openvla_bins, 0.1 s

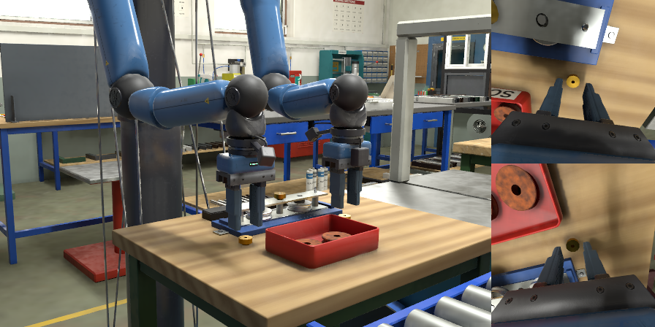R 0 103 964, -1 98 18, -84 9 -53, 36. L 208 77 1113, 0 99 17, 81 -10 57, 36. Base. Camera 1191, 0 -99 -17

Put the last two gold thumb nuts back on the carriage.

128 130 128 128 128 128 97 128 130 128 128 128 128 99 128 128 128
